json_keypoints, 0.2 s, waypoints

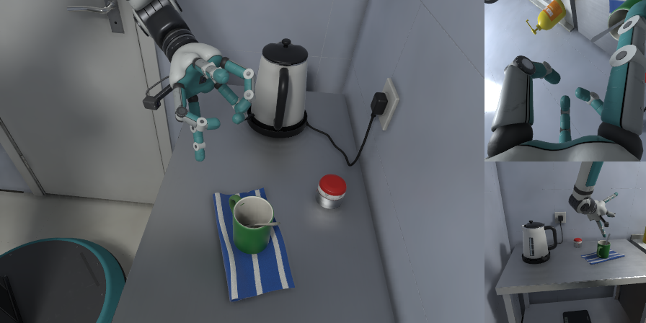R 503 -454 284, -6 -93 -36, 100 -6 0, 35, tips 0 -26 132, 109 -36 133, 15 21 132, -15 21 132, -110 -36 132. Camera 243 -781 608, 47 53 -70, 77 -64 3
{"arm": {"points": [510.2, -342.7, 327.5, 475.5, -452.5, 283.8, 530.8, -456.0, 283.9], "thumb": [0.0, -25.8, 132.1], "index": [109.1, -35.5, 132.6], "middle": [14.9, 20.6, 132.5], "ring": [-15.2, 21.0, 132.2], "little": [-110.2, -35.7, 131.7]}}

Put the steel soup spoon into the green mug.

{"done": true}
